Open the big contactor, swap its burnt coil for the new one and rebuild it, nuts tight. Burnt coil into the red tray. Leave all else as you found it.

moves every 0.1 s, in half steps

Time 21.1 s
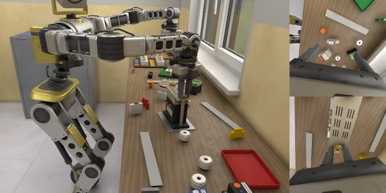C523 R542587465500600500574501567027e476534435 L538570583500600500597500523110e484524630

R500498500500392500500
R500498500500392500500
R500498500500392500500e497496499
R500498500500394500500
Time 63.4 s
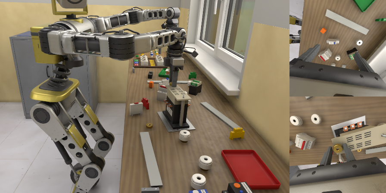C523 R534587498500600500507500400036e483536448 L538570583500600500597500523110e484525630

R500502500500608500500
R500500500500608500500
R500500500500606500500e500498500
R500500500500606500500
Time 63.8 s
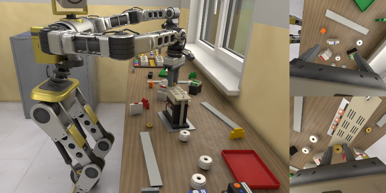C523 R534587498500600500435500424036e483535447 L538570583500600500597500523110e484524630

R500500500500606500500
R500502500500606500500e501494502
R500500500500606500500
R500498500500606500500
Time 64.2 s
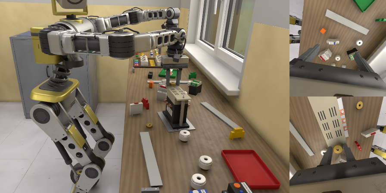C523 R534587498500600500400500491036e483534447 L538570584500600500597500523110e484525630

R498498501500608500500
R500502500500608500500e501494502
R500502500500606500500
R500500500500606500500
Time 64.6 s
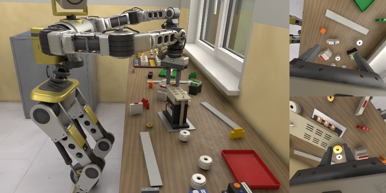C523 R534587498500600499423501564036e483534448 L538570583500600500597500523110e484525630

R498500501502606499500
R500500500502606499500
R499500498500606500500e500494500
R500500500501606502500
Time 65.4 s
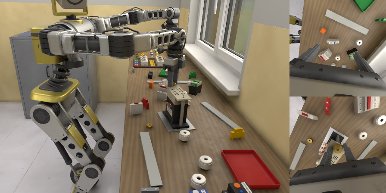C523 R534587498500600500563500578036e483534448 L538570583500600500597500523110e484525630

R500500500500606500500
R498502501500606500500e500498500
R500500500500606500500
R500498500500600500500
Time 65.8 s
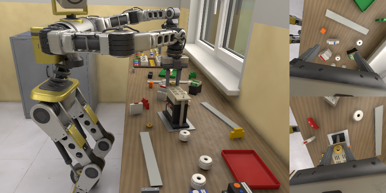C523 R534587498500600500599500511036e483533448 L538570583500600500597500523110e484525630

R500500500500564500500
R500500500500524500500
hold
R500500500500500500464
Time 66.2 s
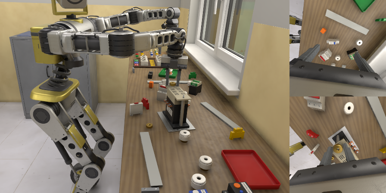C523 R534587498500600500599500483036e483533448 L538570583500600500597500523110e484525630

hold
hold
hold
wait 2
R498500501500456500500e500496500
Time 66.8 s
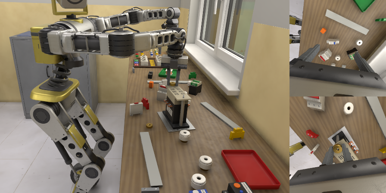C523 R534587498500600500599500486027e483533448 L538570583500600500597500523110e484525630

R498500501500412500500
R498500501500394500500
R498500501500392500500e500498500
R498500501500392500500
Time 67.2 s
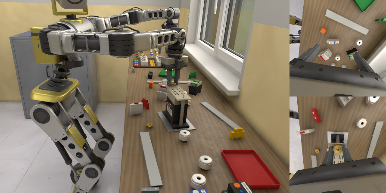C523 R534587498500600500582500557027e483533448 L538570583500600500597500523110e484525630

R498500501500396500500
R498500501500420500500
R498500501500446500500
R498500501500460500500
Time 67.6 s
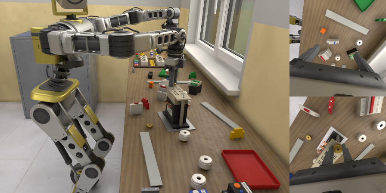C523 R534587498500600500543500590027e483534447 L538570583500600500597500523110e484525630

R498500501500464500500
R498500501500464500500
R498500501500458500500e500494500
R498500501500434500500
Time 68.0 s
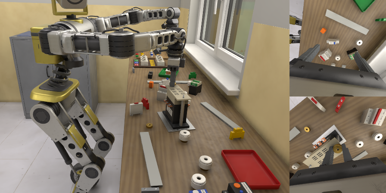C523 R534587498500600500515500599027e483534447 L538570583500600500597500523110e484525630

R498500501500410500500
R497500499500396500500
R497500499500396500500e499498498
R498500501500420500500
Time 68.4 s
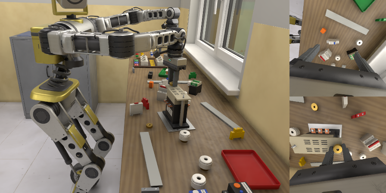C523 R534587498500600500447500585027e483534447 L538570583500600500597500523110e484525630

R498500501500446500500
R498500501500460500500
R497500499500464500500
R497500499500464500500
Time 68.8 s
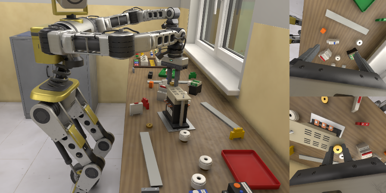C523 R534587498500600500425500566027e483534447 L538570583500600500597500523110e484525630

R497500499500458500500
R498500501498434501500
R498500501498410501500e501500502
R498500501500396500500
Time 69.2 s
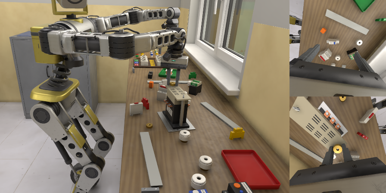C523 R534587498500600500402500520027e483535447 L538570583500600500597500523110e484524630

R497500499500392500500
R497500499500392500500e500496500
R498500501500392500500
R498500501500392500500
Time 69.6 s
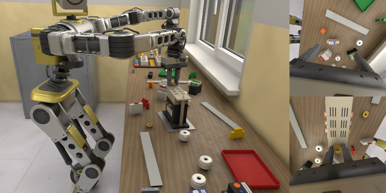C523 R534587498500600500416500445027e483535447 L538570584500600500597500523110e484525630

R498500501500396500500
R498500501500420500500
R498500501500446500500
R498500501500460500500e500492500
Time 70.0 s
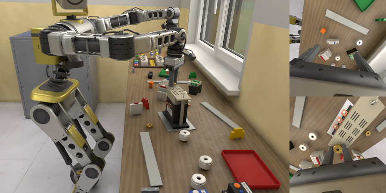C523 R534587498500600500454500411027e483536447 L538570583500600500597500523110e484525629

R498500501500462500500
R498500501500464500500
R498500501500460500500
R498500501500434500500
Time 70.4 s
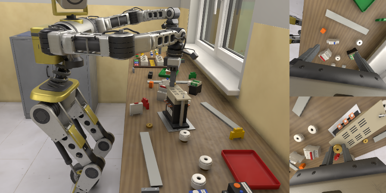C523 R534587498500600500482500402027e483535447 L538570583500600500597500523110e484525630

R498500501500408500500
R498500501500394500500
R498500501500400500510e500494500
R498500501500436500509
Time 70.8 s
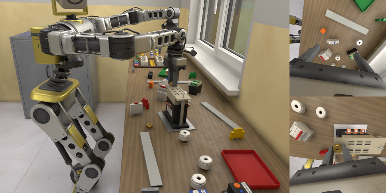C523 R534587498500600500549500413036e483535447 L538570583500600500597500523110e484525630

R498500501500474500500
hold
hold
hold
R500498500500546500500
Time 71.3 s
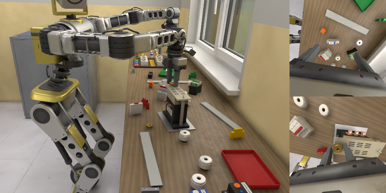C523 R534587498500600500554500416036e483535447 L538570583500600500597500523110e484525630

R500500500500592500500
R500500500500612500500
R499500498500614500500e499500498
R502500499500614500500
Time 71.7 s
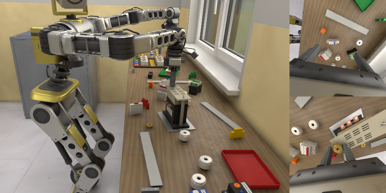C523 R534587498500600500483500401036e483535447 L538570583500600500597500523110e484525630

R502500499500614500500e501492502
R500500500500614500500
R500498500500614500500
R500498500500612500500
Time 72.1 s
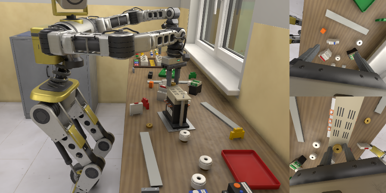C523 R534587498500600500416500446036e483535447 L538570583500600500597500523110e484525630

R500500500500612500500
R500500500500614500500e500496500
R500500500500614500500
R500500500500614500500
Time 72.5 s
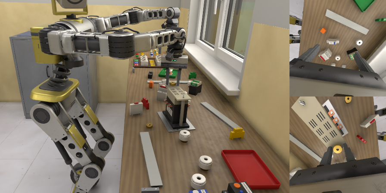C523 R534586498500600500403500525036e483534447 L538570583500600500597500523110e484524630

R501502502500614500500e501498502
R500500500500614500500
R500500500500614500500
R500500500500614500500e501498502
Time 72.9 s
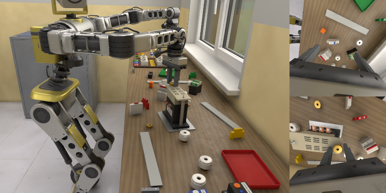C523 R534587498500600499454501589036e483534448 L538570583500600500597500523110e484524630

R500500500500614500500
R500498500502614499500e499494498
R500498500502614499500
R500500500500614500500
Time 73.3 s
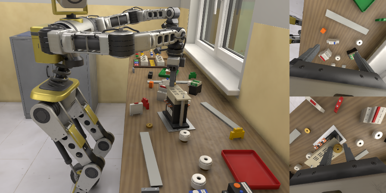C523 R534586498500600500534500594036e483533447 L538570583500600500597500523110e484524630

R500502500500612500500e501494502
R502500499500612500500
R500498500500614500500
R500500500500614500500
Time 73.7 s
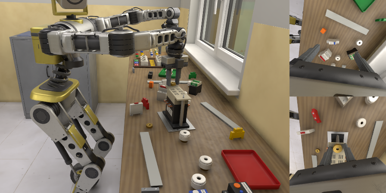C523 R534586498500600500592500538036e483533448 L538570583500600500597500523110e484525630

R500500500500606500500e500498500
R500500500500568500500
R500500500500526500500
hold
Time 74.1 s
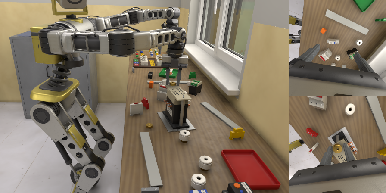C523 R534586498500600500599500488036e483533448 L538570583500600500597500523110e484525630

R500500500500500500464
hold
hold
hold
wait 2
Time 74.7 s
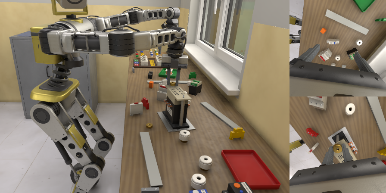C523 R534587498500600500599500488027e483533448 L538570583500600500597500523110e484525630

R500500500500454500500
R500500500500408500500e497498497
R500500500500388500500
R500500500500386500500
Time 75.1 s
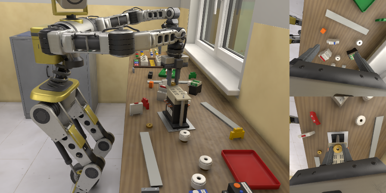C523 R534586498500600500587500549027e483533448 L538570583500600500597500523110e484525630

R500500500500386500500
R500500500500386500500e500498500
R500500500500386500500
R500500500500386500500
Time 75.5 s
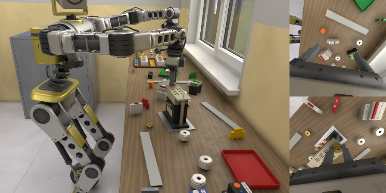C523 R534586498500600500522500597027e483533448 L538570583500600500597500523110e484525630

R500500500500386500500
R500498500500386500500e500496500
R500498500500386500500
R500498500500386500500
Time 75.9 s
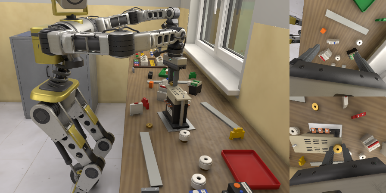C523 R534586498500600500443500582027e483534447 L538570583500600500597500523110e484525630

R500498500500386500500
R500498500500386500500e503500503
R500498500500388500500
R500498500500388500500
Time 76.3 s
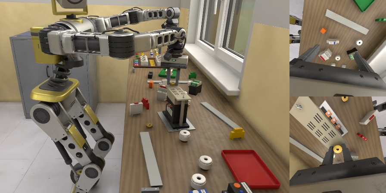C523 R534586498500600500401500514027e483534447 L538570583500600500597500523110e484525630

R500498500500386500500e500500500
R500498500500386500500
R500498500500386500500
R500498500500386500500e501496502
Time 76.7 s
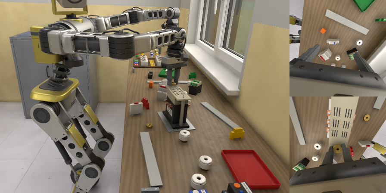C523 R534586498500600500423500436027e483535447 L538570583500600500597500523110e484524630

R500498500500386500500
R500498500500386500500
R500498500500386500500
R500498500500386500500e501496502
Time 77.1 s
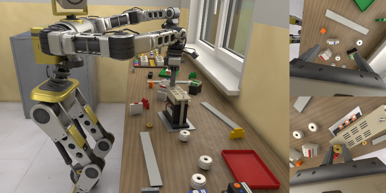C523 R534586498500600500495500400027e483535448 L538570583500600500597500523110e484525630

R500498500500386500500
R500498500499394498510
R500498500499432498509
R500500500500474500500
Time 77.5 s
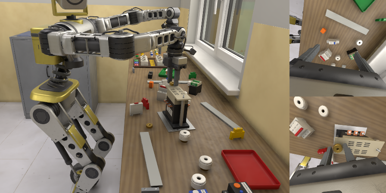C523 R534586498501600500553500415036e483535447 L538570583500600500597500523110e484525629

R500502500
hold
hold
hold
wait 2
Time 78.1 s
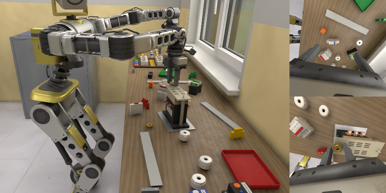C523 R534586498500600500553500415036e483535447 L538570583500600500597500523110e484525629

R500500500500546500500
R500500500500590500500e500494500
R500500500500610500500
R500500500500612500500
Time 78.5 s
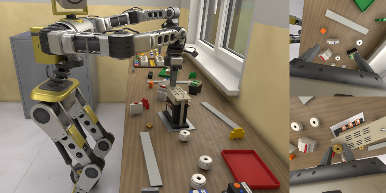C523 R534586498500600500494500400036e483535447 L538570583500600500597500523110e484525630

R500502500500614500500
R500500500500612500500e500498500
R500500500500612500500
R500500500500612500500e501492502
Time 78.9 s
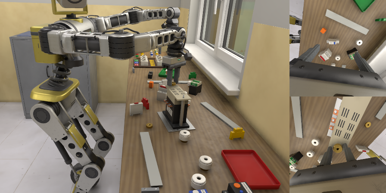C523 R534586498500600500423500436036e483535447 L538570583500600500597500523110e484524630

R500502500500612500500
R500498500500612500500
R500498500500612500500
R500500500500614500500e501494502
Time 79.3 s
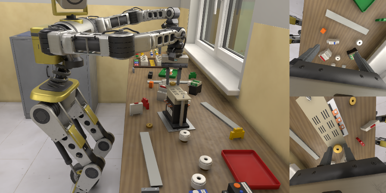C523 R534586498500600500401500513036e483535448 L538570583500600500597500523110e484525630

R500500500500614500500
R500500500502612499500
R500502500502612499500
R500502500500612500500e500498500
